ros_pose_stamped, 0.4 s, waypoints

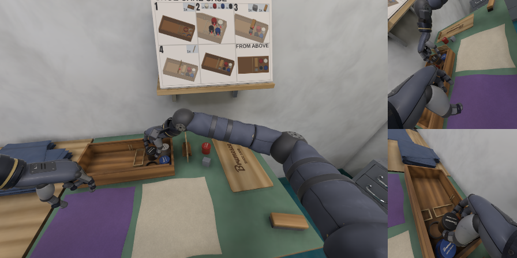R 580 66 899, -3 25 -97, 74 65 14, 25, tips 15 18 124, 15 72 125, 7 45 62, -10 43 56, -22 41 51. L 400 246 943, 0 0 -100, -50 87 0, 31, tips 15 -15 124, 15 -78 125, 6 -44 74, -9 -41 66, -21 -39 59. Base. Head -11 37. Camera 135 -16 1322, 78 -16 -60, -20 -98 0
right_pose: {position: {x: 0.5802, y: 0.0656, z: 0.8991}, orientation: {x: -0.401, y: -0.907, z: -0.109, w: 0.068}}
right_gripper: {position: 0.0250}
right_thumb: {thumb_x: 0.0152, thumb_y: 0.0184, thumb_z: 0.1244}
right_index: {index_x: 0.0152, index_y: 0.0720, index_z: 0.1251}
right_middle: {middle_x: 0.0067, middle_y: 0.0448, middle_z: 0.0624}
right_ring: {ring_x: -0.0100, ring_y: 0.0433, ring_z: 0.0557}
right_little: {little_x: -0.0217, little_y: 0.0414, little_z: 0.0507}
left_pose: {position: {x: 0.4000, y: 0.2465, z: 0.9434}, orientation: {x: -0.257, y: 0.966, z: -0.002, w: 0.000}}
left_gripper: {position: 0.0312}
left_thumb: {thumb_x: 0.0149, thumb_y: -0.0147, thumb_z: 0.1244}
left_index: {index_x: 0.0153, index_y: -0.0783, index_z: 0.1254}
left_middle: {middle_x: 0.0063, middle_y: -0.0435, middle_z: 0.0742}
left_ring: {ring_x: -0.0095, ring_y: -0.0406, ring_z: 0.0662}
left_little: {little_x: -0.0210, little_y: -0.0389, little_z: 0.0593}
base: {forward: 0.0000, left: 0.0000, turn_left: 0.000}
head: {pan: -0.201, tilt: 0.642}

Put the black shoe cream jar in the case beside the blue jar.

right_pose: {position: {x: 0.5757, y: 0.0802, z: 0.8632}, orientation: {x: -0.391, y: -0.911, z: -0.108, w: 0.068}}
right_gripper: {position: 0.0097}
right_thumb: {thumb_x: 0.0161, thumb_y: 0.0327, thumb_z: 0.1212}
right_index: {index_x: 0.0164, index_y: 0.0585, index_z: 0.1222}
right_middle: {middle_x: 0.0067, middle_y: 0.0448, middle_z: 0.0623}
right_ring: {ring_x: -0.0102, ring_y: 0.0436, ring_z: 0.0554}
right_little: {little_x: -0.0210, little_y: 0.0405, little_z: 0.0515}
left_pose: {position: {x: 0.4002, y: 0.2458, z: 0.9437}, orientation: {x: -0.257, y: 0.966, z: -0.002, w: 0.001}}
left_gripper: {position: 0.0317}
left_thumb: {thumb_x: 0.0149, thumb_y: -0.0146, thumb_z: 0.1244}
left_index: {index_x: 0.0153, index_y: -0.0777, index_z: 0.1255}
left_middle: {middle_x: 0.0063, middle_y: -0.0435, middle_z: 0.0743}
left_little: {little_x: -0.0208, little_y: -0.0389, little_z: 0.0594}
base: {forward: -0.0001, left: 0.0000, turn_left: 0.000}
